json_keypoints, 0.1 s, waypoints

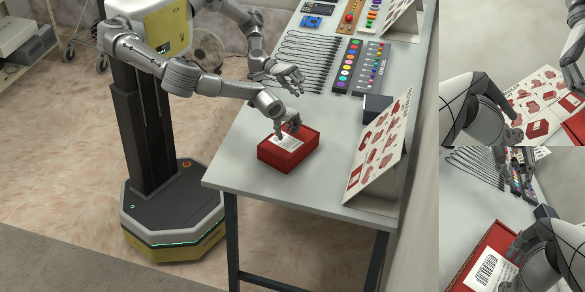R 618 82 928, 3 0 -100, 5 100 1, 38, tips 14 24 134, 25 78 135, 6 78 136, -11 78 131. L 552 262 982, 76 -2 -65, -65 1 -76, 6, tips 16 -34 134, 17 -67 136, 7 -47 80, -11 -43 72. Base. Camera 1483 -1186 2240, -51 54 -67, 75 66 -4
{"right": {"points": [614.0, 81.3, 1047.9, 616.7, 53.1, 927.8, 619.4, 110.6, 928.2], "thumb": [14.2, 23.8, 134.3], "index": [24.7, 77.6, 135.4], "middle": [6.4, 77.5, 135.6], "ring": [-11.1, 78.3, 131.3]}, "left": {"points": [460.7, 264.9, 1059.1, 543.9, 262.6, 971.7, 560.8, 262.3, 991.7], "thumb": [15.9, -34.4, 134.4], "index": [17.0, -66.7, 135.7], "middle": [6.9, -46.9, 80.4], "ring": [-11.1, -43.1, 71.5]}, "base": [0.0, 0.0, 0.000]}

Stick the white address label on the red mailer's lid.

{"right": {"points": [596.8, 82.9, 1048.3, 603.7, 54.4, 928.3, 606.3, 112.4, 928.7], "thumb": [14.3, 23.2, 134.1], "index": [24.7, 77.5, 135.4], "middle": [6.3, 78.1, 135.0], "ring": [-11.1, 77.7, 131.2]}, "left": {"points": [461.3, 264.7, 1058.8, 544.3, 262.7, 971.2, 561.5, 262.4, 991.5], "thumb": [15.8, -34.4, 134.4], "index": [16.9, -67.3, 135.1], "middle": [6.8, -46.9, 80.5], "ring": [-11.1, -43.1, 71.6]}, "base": [-0.1, -0.2, 0.000]}
